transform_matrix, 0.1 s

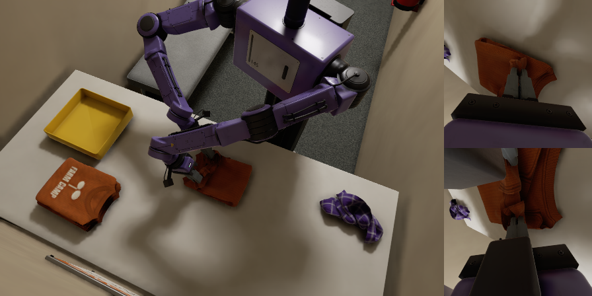R 389 -21 58, -10 62 -78, 28 -73 -62, 3. L 495 18 57, -26 47 -85, 31 -79 -53, 8. Base. Camera 765 383 1093, -36 -33 -87, -70 71 2
right matrix: 0.954 0.284 -0.095 0.389 0.280 -0.730 0.623 -0.021 0.108 -0.621 -0.776 0.058; gripper: 0.003
left matrix: 0.915 0.307 -0.262 0.495 0.399 -0.791 0.465 0.018 -0.065 -0.530 -0.845 0.057; gripper: 0.008
base: 0.000 0.000 0.000

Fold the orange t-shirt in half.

right matrix: 0.955 0.280 -0.100 0.389 0.278 -0.719 0.638 -0.022 0.106 -0.637 -0.764 0.045; gripper: 0.001
left matrix: 0.915 0.307 -0.263 0.495 0.399 -0.784 0.476 0.018 -0.060 -0.540 -0.840 0.044; gripper: 0.007
